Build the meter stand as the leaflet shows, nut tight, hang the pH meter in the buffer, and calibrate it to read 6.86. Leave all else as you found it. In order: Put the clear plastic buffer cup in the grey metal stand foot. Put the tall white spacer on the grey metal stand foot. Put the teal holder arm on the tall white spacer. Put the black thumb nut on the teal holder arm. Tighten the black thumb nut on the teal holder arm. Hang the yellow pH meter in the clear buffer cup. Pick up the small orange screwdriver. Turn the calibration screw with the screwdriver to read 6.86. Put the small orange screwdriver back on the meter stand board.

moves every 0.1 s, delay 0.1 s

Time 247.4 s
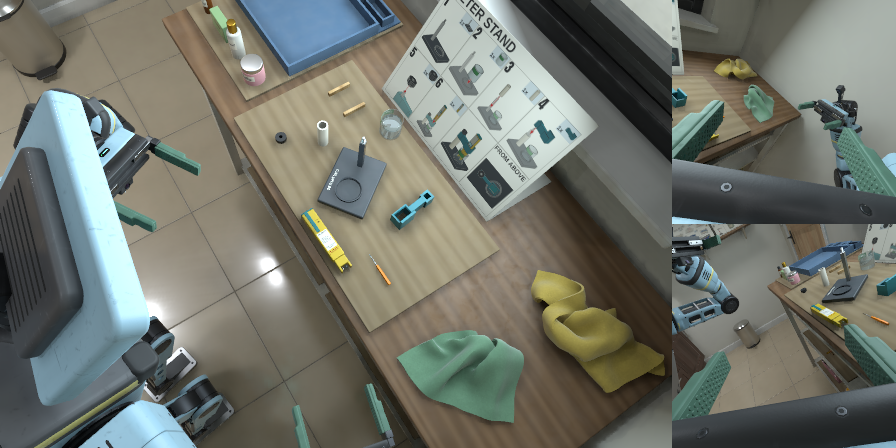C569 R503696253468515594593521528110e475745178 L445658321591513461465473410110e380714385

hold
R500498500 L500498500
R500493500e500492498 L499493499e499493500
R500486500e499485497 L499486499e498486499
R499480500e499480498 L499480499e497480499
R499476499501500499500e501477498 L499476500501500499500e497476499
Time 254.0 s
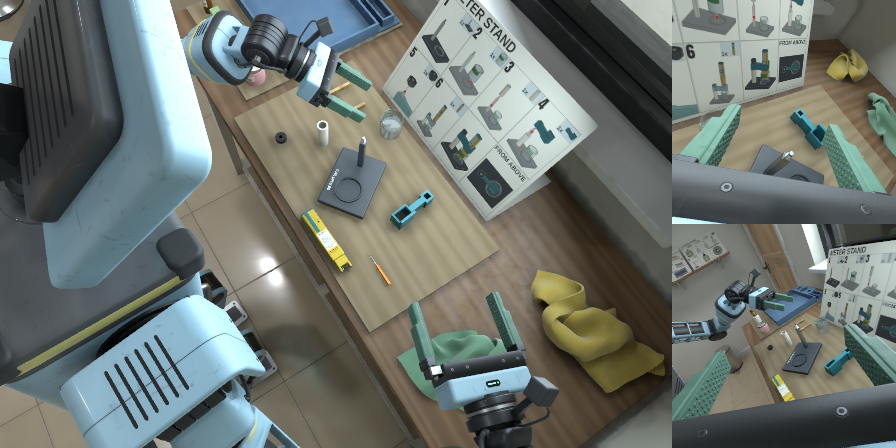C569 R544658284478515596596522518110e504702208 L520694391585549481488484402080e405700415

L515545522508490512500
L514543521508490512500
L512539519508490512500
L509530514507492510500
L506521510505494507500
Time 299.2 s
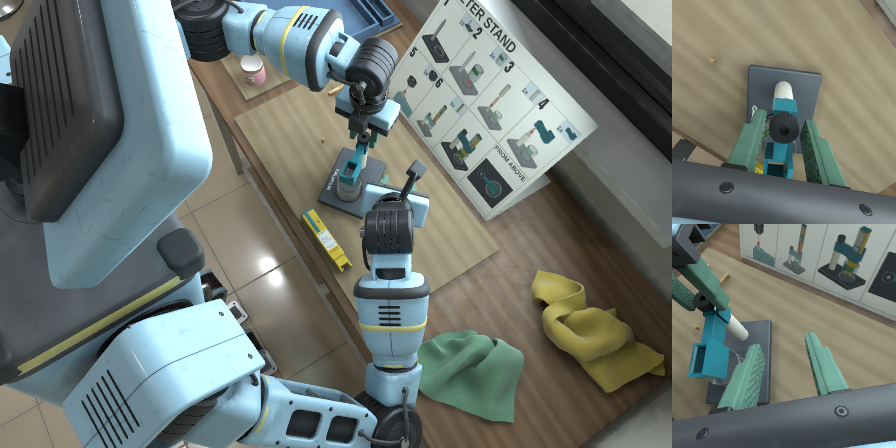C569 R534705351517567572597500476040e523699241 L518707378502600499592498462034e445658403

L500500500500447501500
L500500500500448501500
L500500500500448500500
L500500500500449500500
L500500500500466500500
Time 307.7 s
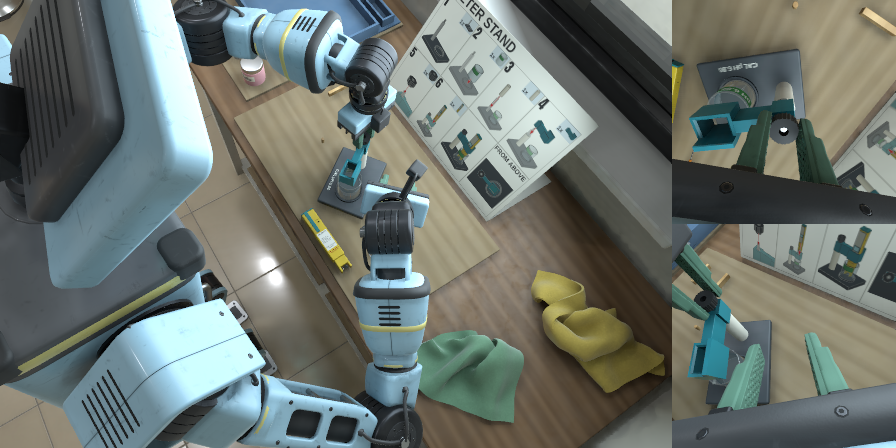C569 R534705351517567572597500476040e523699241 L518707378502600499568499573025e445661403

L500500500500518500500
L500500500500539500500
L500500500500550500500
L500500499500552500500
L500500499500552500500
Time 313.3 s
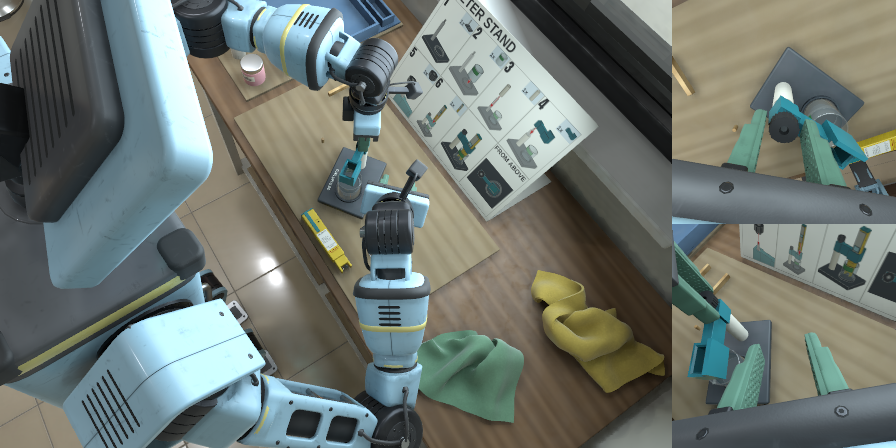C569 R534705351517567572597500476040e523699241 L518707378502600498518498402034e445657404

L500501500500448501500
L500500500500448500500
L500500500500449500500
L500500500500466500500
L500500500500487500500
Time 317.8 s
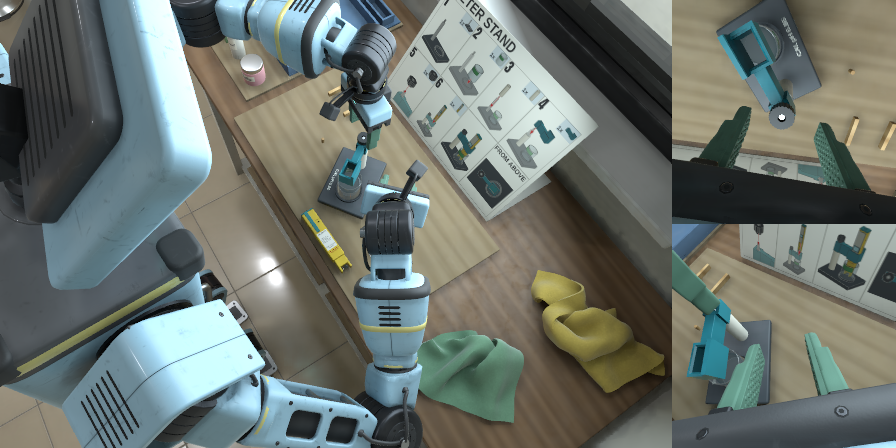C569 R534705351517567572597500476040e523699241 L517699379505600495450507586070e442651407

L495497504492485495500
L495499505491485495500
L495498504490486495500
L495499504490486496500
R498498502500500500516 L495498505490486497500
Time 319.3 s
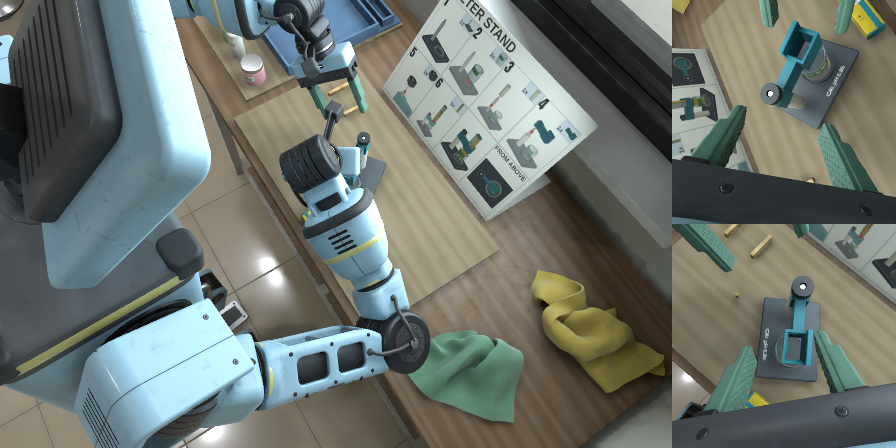C569 R503701361523585547597477493056e528688277 L508696387543579456413550505070e411667428

R480507493483493496500e504475524 L494497505486489500500
R484509493484493497500e503475520 L494498505486489501500
R487511493484493498500e503473517 L494497505485489501500
R490513493483493499500e503473515 L495497504485490501500
R492514493483492500500e501477514 L494497505485491501500
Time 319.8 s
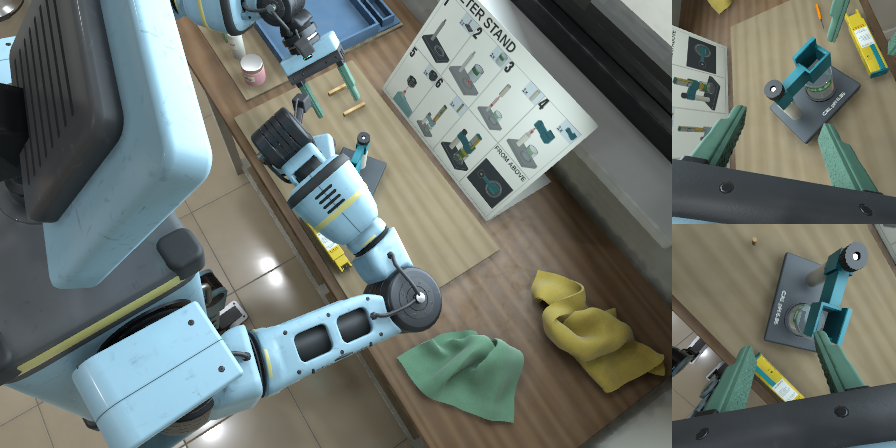C569 R495706357525595521595472514056e529674288 L505694390552566446415546473070e402672430

R493514493484492501500e499481514 L494498505485491501500
R494514493484492501500e497483514 L495497505485490501500
R494514493484492500500e495484515 L495497506484490501500
R495514493484493500500e494484516 L494496506484491501500
R495515493483493500500e493486517 L494498506484492502500
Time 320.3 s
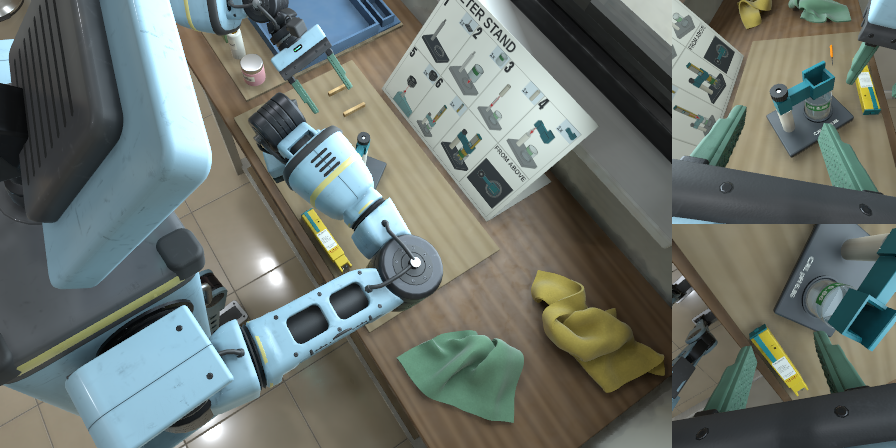C569 R492714353523597494591480536056e528664296 L502692393562549439422532446070e392678431

R495514493484492500500e492487518 L494497505484493502500
R495513493484492500500e490487518 L494496506484493502500
R495513493484493501500e488489518 L494497505484493502500
R495512493484493501500e487490519 L494496506484494502500
R496512493485493500500e486492519 L495498505485495502500
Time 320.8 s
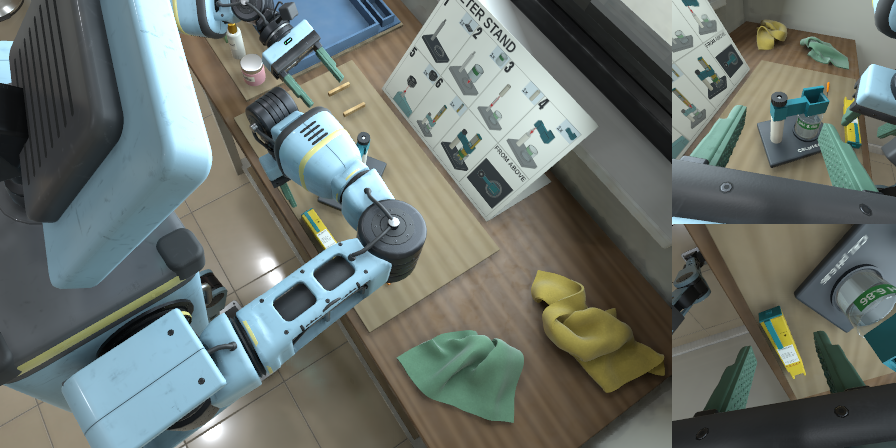C569 R489722349526591467585495553056e522657306 L498690396569532435429510430070e384683430

R497510495488494500500e487494515 L496498504488496502500
R499504498494497500500e493496508
hold
hold
hold
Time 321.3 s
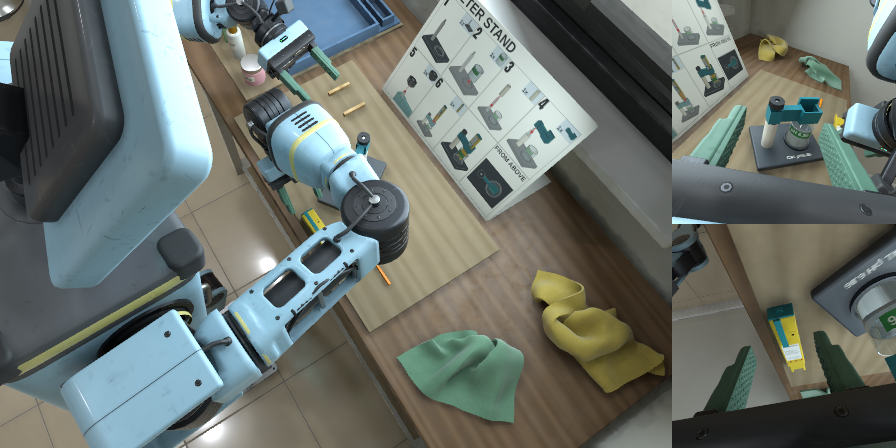C569 R489724347528587459582501557056e518656310 L497690397570526434431501427070e382684429

R502505497e501499499
R504511493e502498497
R506516490e503497496
R508520488500500500489e505501495
R508521489e505507494
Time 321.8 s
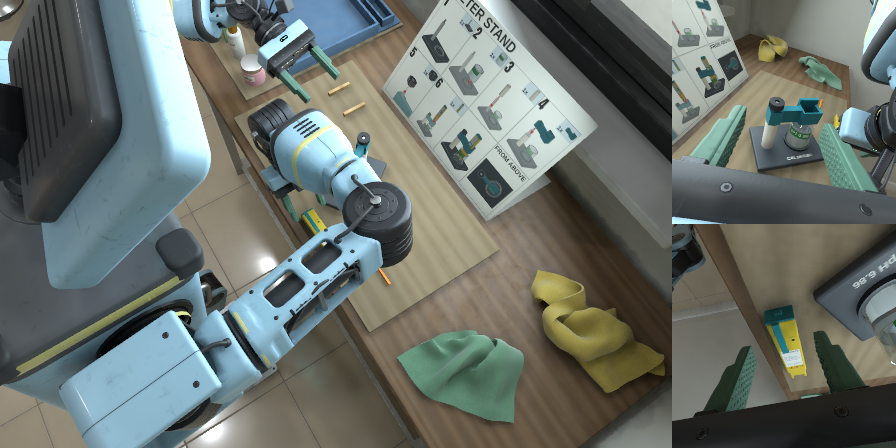C569 R491731343528586459582501557051e520655309 L497690397570526434431501427070e382684429

R507518491e504509494
R505513493e503507495
R503512494
R502506497
hold
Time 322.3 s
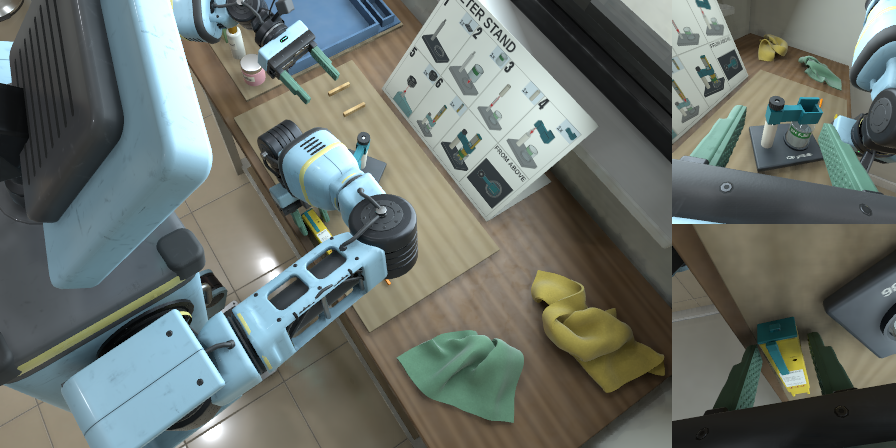C569 R494738340528587459582501557045e521659306 L497690397570526434431501427070e382684429

hold
R500501500500500500460
R500501500500500500460
R500501500499500500460
hold
hold
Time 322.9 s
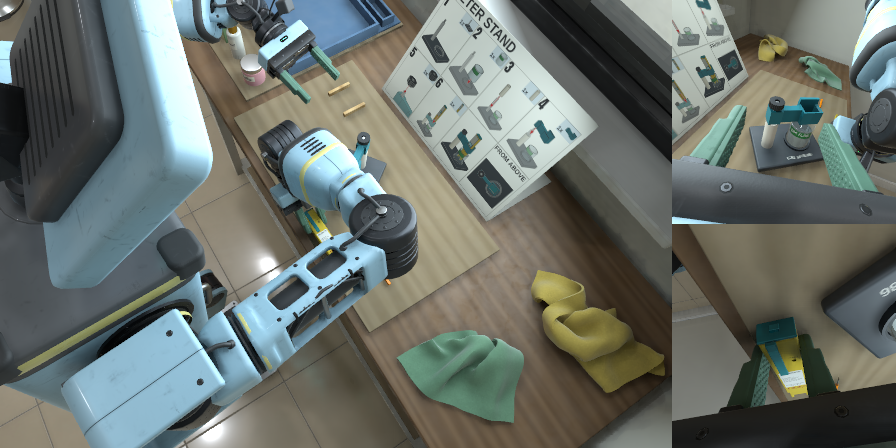C569 R494738340529586458582500557029e521659306 L497690397570526434431501427070e382684429

hold
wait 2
R500491500500500500500
R500480500500500501500
R500468502502499503500
R499462503504498507500
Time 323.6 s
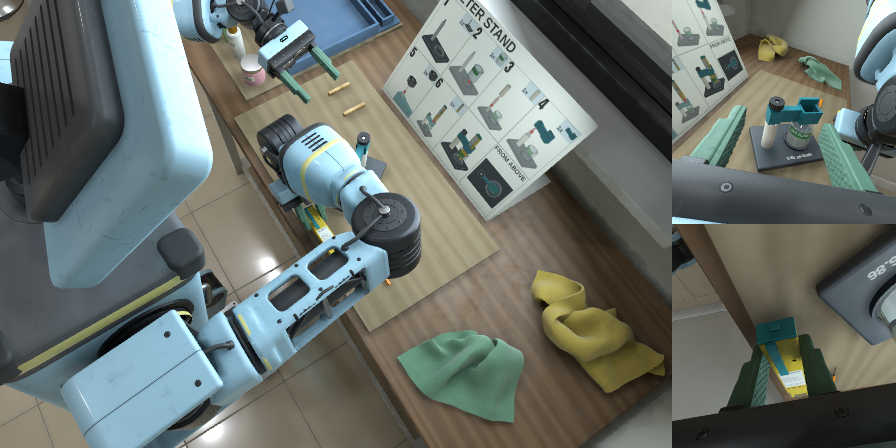C569 R494730340527588460581501558029e523654305 L497690397570526434431501427070e382684429

R498463505506497511500
R498470506508496513500
R498474507509495514500
R498473508509495515500
R497473507508496515500
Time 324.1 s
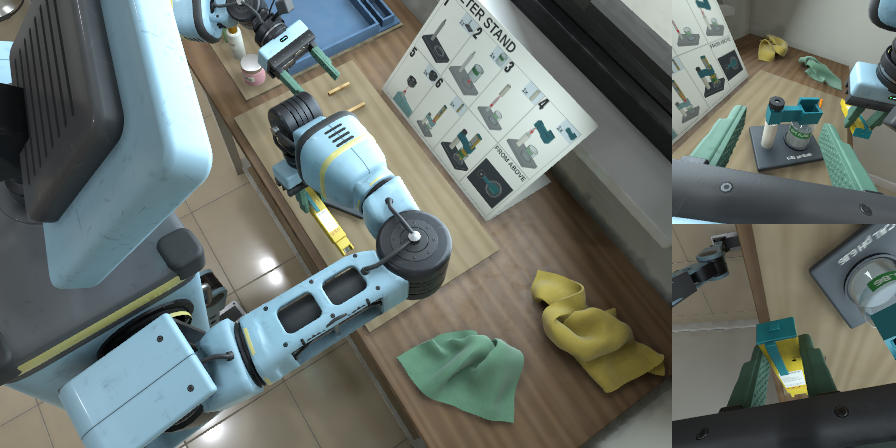C569 R493714343509596474576511564029e529648295 L497690397570526434431501427070e382684429

R497473507508496515500
R497473507509495515500
R497472507509495515500
R497472507509496515500
R497472507509496515500
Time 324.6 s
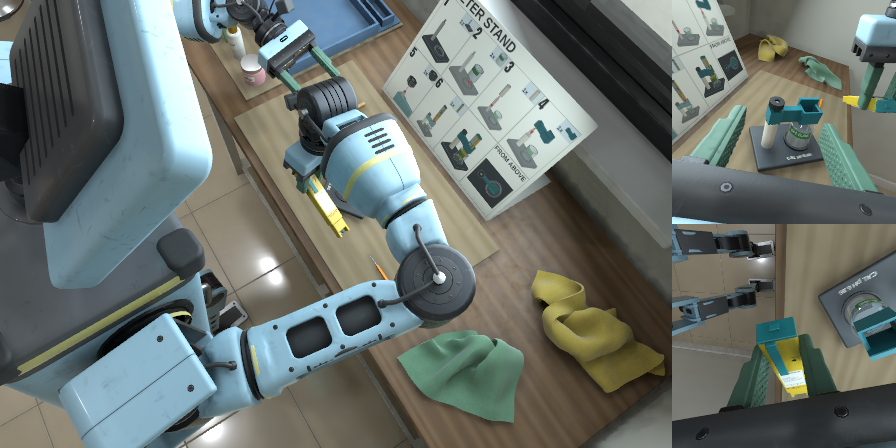C569 R491698347482598489565520573029e535646284 L497690397570526434431501427070e382684429

R497472508509495515500
R498472508509495514500
R499475509509496514500
R501477511510496515500
R504482514511496514500e501508495
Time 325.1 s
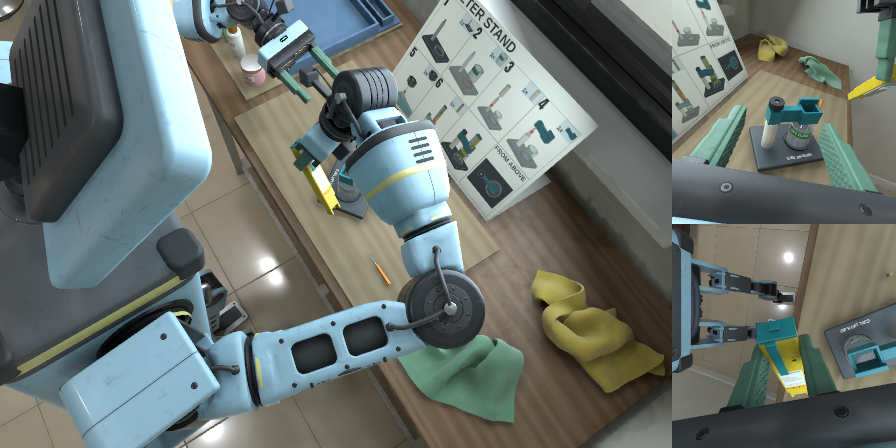C569 R490684352456590503552523582029e537649278 L497690397570526434431501427070e382684429

R508487517511496513500e500510498
R512492519512496513500e500515500
R517496518513497512500
R521497514513498511500
R523497510513498511500
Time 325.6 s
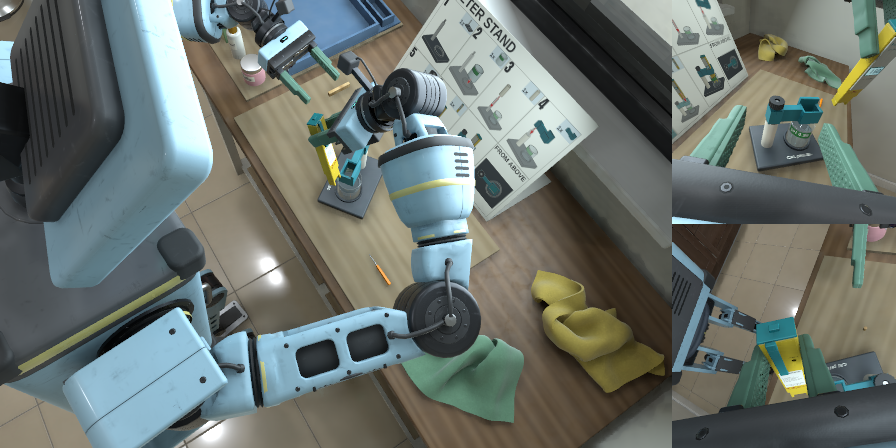C569 R497678362433571520541513590029e537658276 L497690397570526434431501427070e382684429

R524498504514499512500
R524497499514499511500
R521497496512499509500
R516498495509499507500
R509499496505500504500
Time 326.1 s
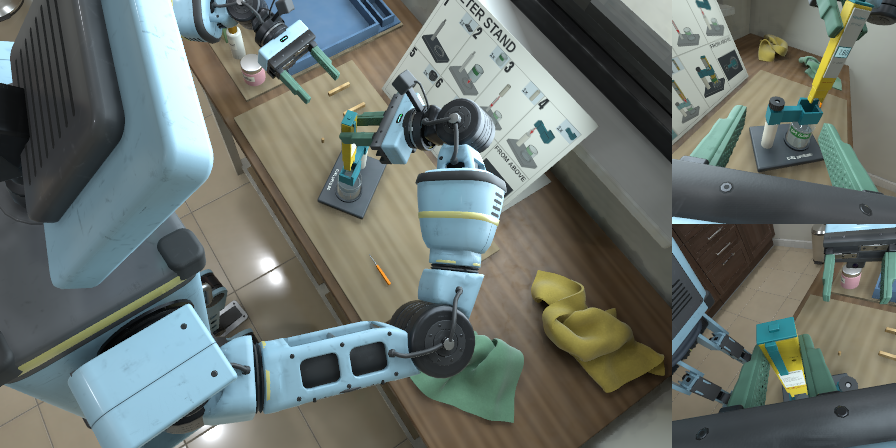C569 R508677362421552532537500593029e537666272 L497690397570526434431501427070e382684429

hold
hold
hold
R499504500
R498509500501500500500
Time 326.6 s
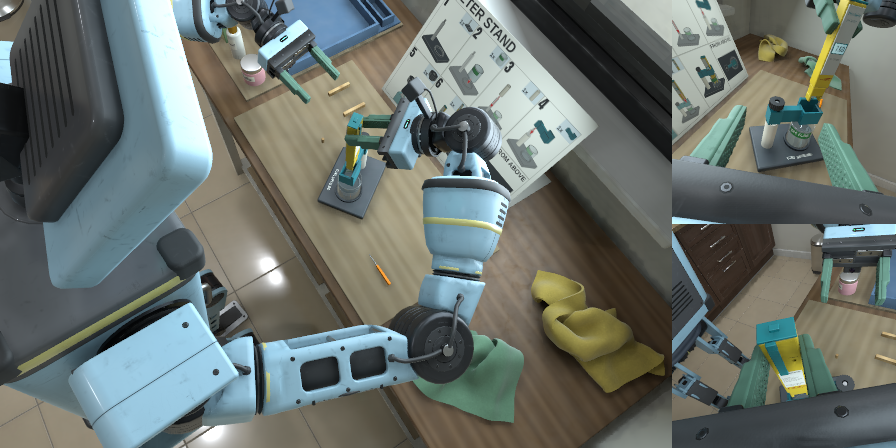C569 R509677361420550533537499593029e537668270 L497690397570526434431501427070e382684429

R498513500
R499515500
R500517500
R501518500
R500519500
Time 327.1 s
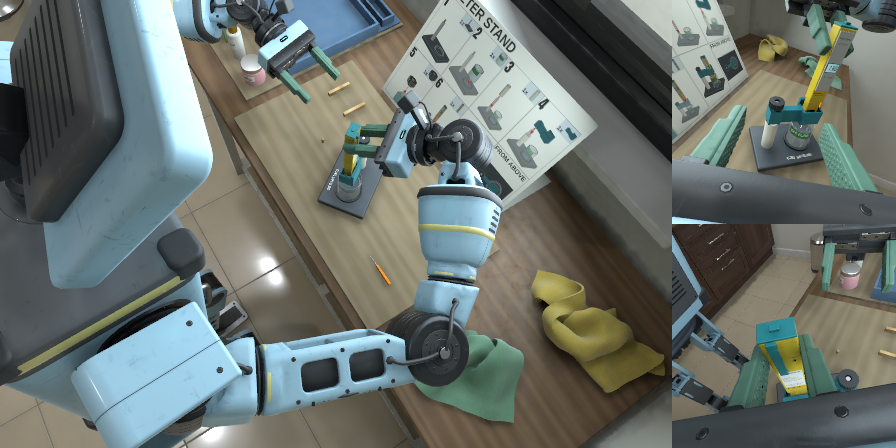C569 R509686361420549533537498593029e536672269 L497690397570526434431501427070e382684429

R500521500500501500500
R500523500
R500526500
R500524501
R500521501
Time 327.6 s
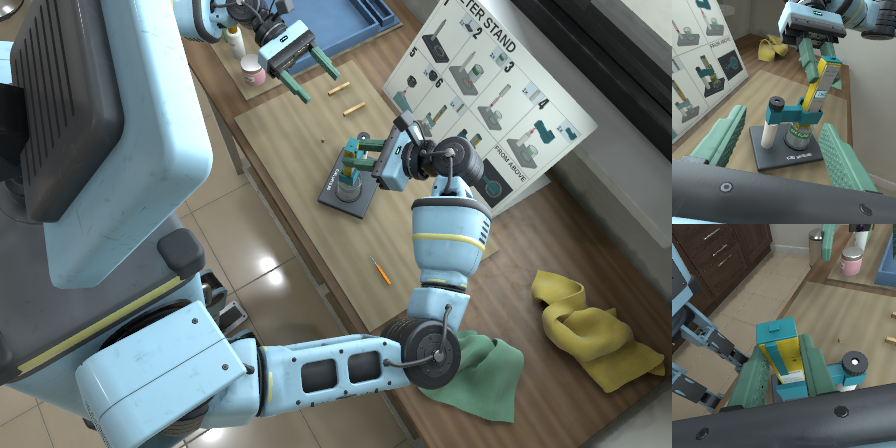C569 R509698361420549534538498593029e534678268 L497690397570526434431501427070e382684429

R500515500
R500509500
R500504500
hold
hold
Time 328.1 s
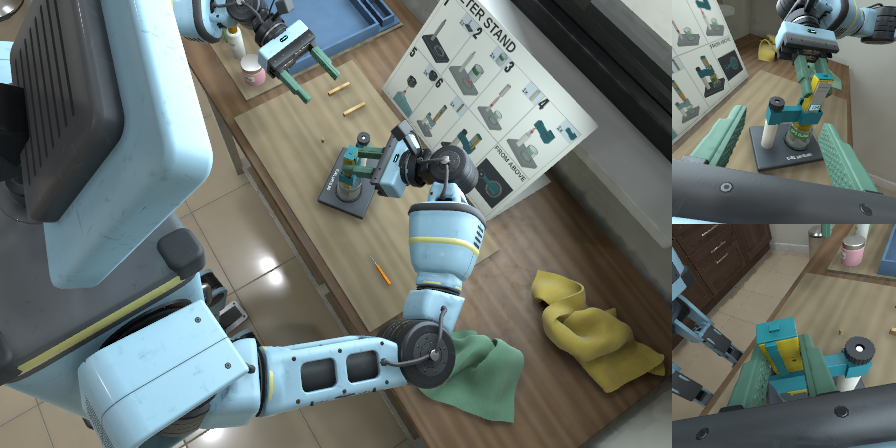C569 R509703361420549534538498593029e534680268 L497690397570526434431501427070e382684429

R500500500500500500517
hold
hold
hold
R501499499
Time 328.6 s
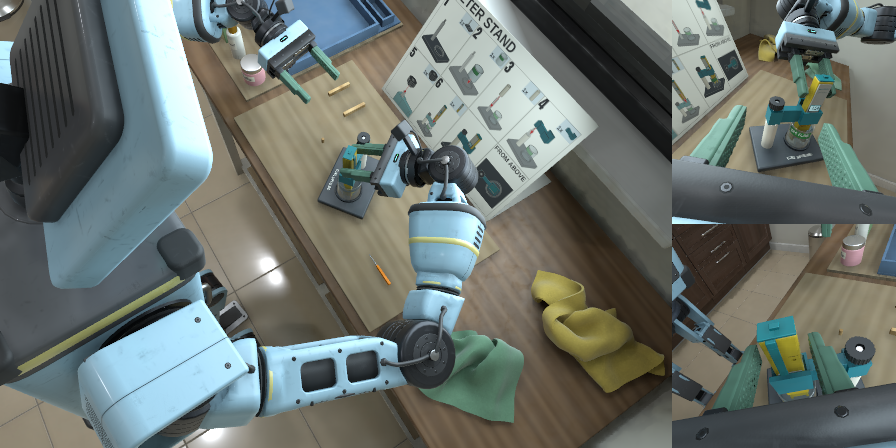C569 R509703361420549534538498593046e534680268 L497690397570526434431501427070e382684429

R507496497
R514492494
R522490486499502499500e506489489
R527493477498504499484e507488479
R523505468497508497500
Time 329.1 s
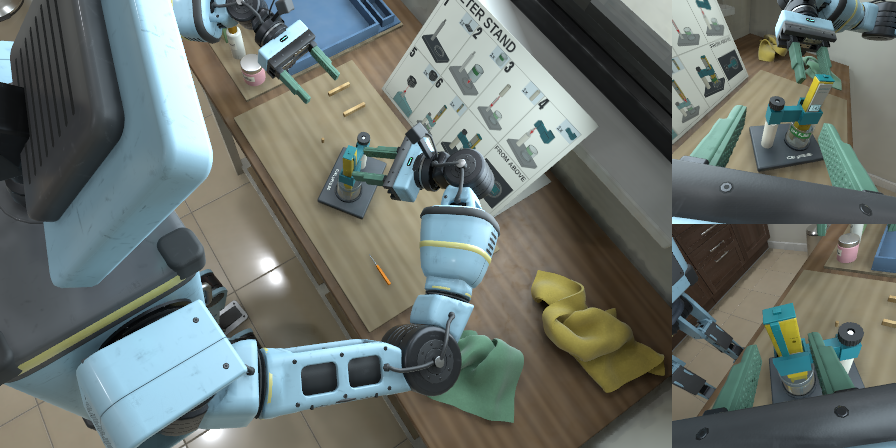C569 R518700355422551536541499591038e536676262 L497690397570526434431501427070e382684429

R515519463496511496500
R512525460495513496500
R511525460495514495500
R511525460496514495500
R510525460496514496500
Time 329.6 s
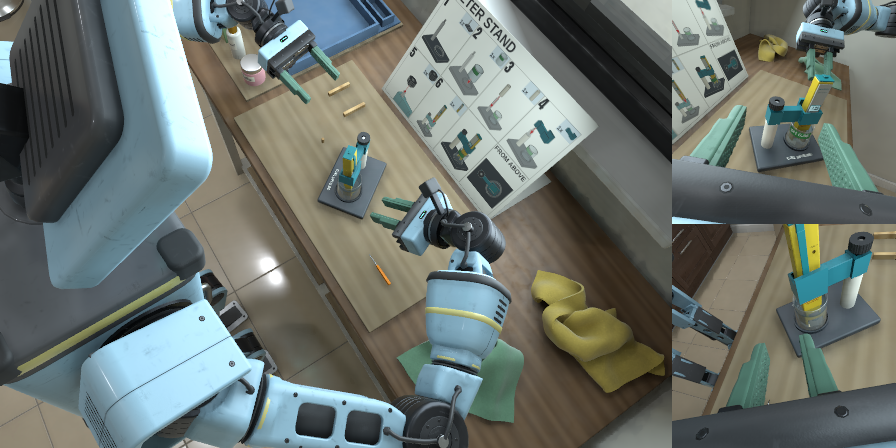C569 R525711336435559548560501580030e535677240 L497690397570526434431501427070e382684429

R511524460496514497500
R511525460496514496500
R511524461497514496500
R510522465498513497500
R508517473498510498500
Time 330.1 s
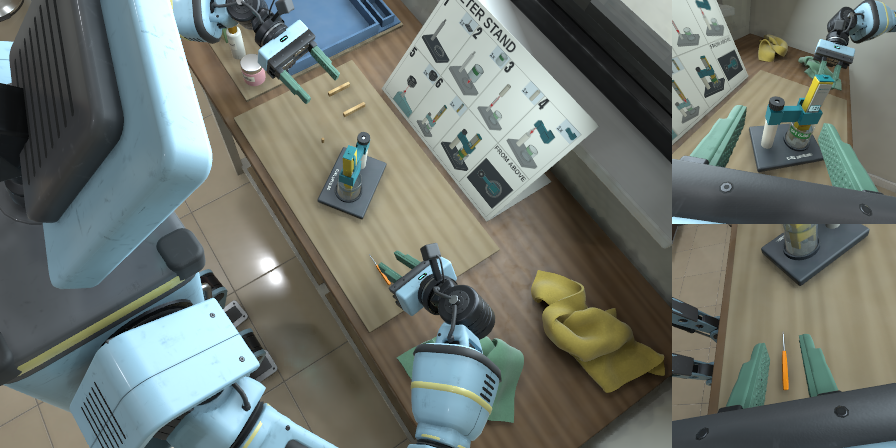C569 R531725312456567560581500559030e525671210 L497690397570526434431501427070e382684429

R505511483498506499500
R503505492
hold
R500500500
hold
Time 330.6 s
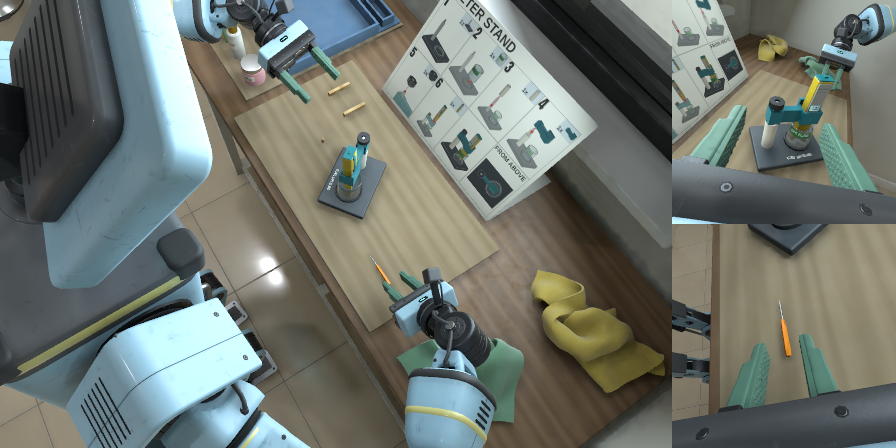C569 R533728308460568561584501554030e523669207 L497690397570526434431501427070e382684429

R499501501
R497506504
R495511507
R493517511
R491520513500500500493
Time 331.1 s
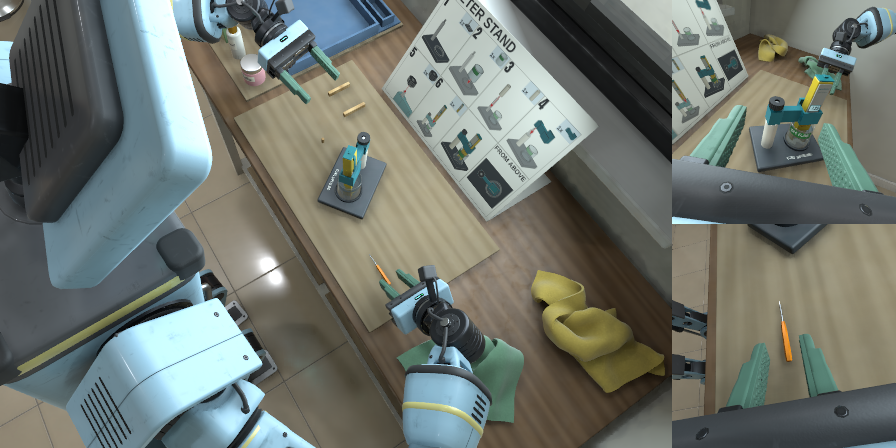C569 R531731310460568561584501555030e524671208 L497690397570526434431501427070e382684429

R492517511
R495512508e503504507
R497507504
R499502502
hold
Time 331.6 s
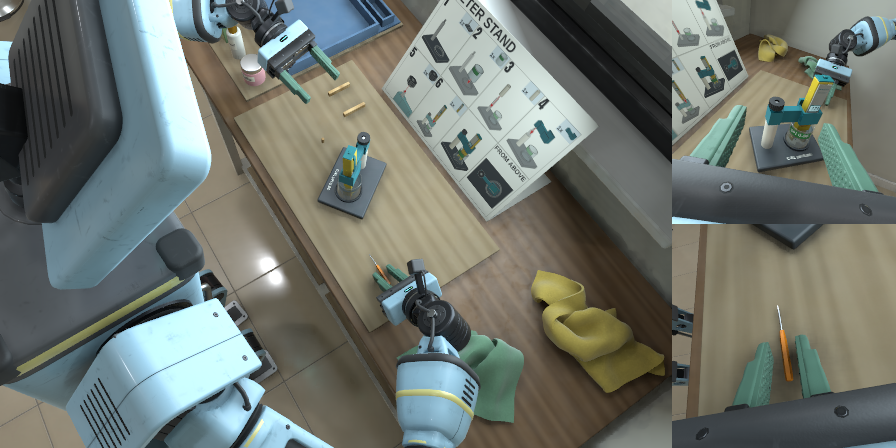C569 R528738314460568561584500555023e525675212 L497690397570526434431501427070e382684429

R500503500500500500477
hold
hold
hold
hold
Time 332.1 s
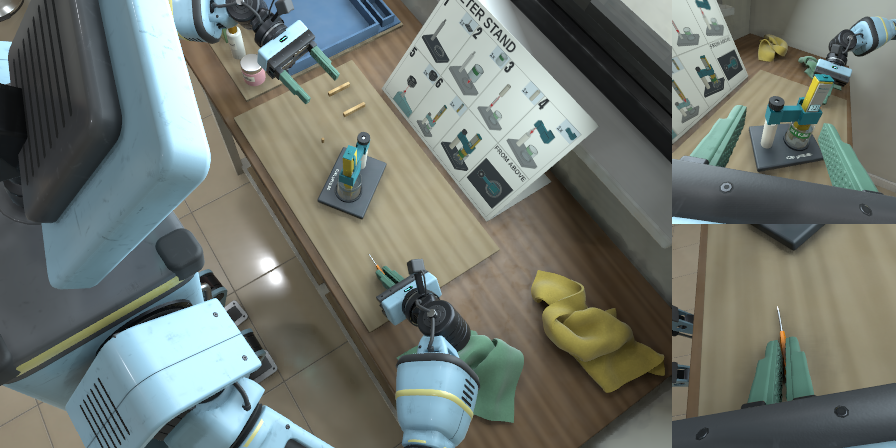C569 R528738315460568561584500555006e525675212 L497690397570526434431501427070e382684429

hold
R500494500
R500484502500499500500
R500473511500496499500
R499469521499491499500
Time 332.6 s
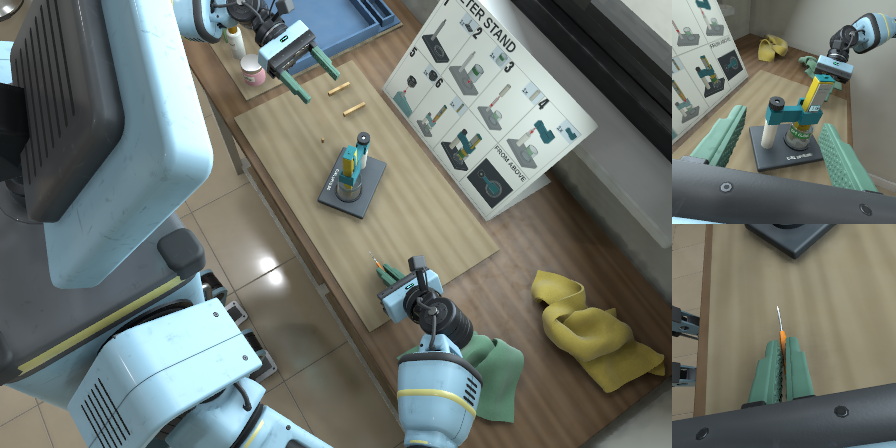C569 R528731316459568560582500557006e526673213 L497690397570526434431501427070e382684429

R498470530499487499500
R499472536499485499500
R499474538499484498500
R499474538499484498500
R499473538500485499500
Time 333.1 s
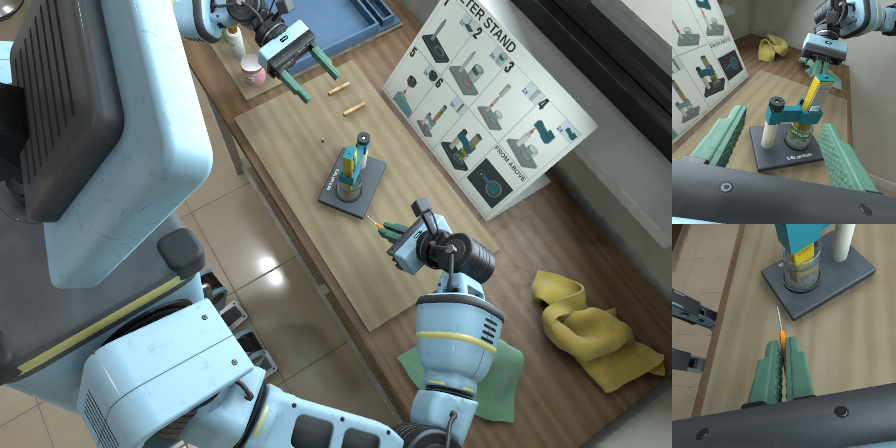C569 R527716336445571545563499578006e535675237 L497690397570526434431501427070e382684429

R499473537500485500500
R499475536500485500500
R498477534501486500500
R498482526501489500500
R499488516500493500500
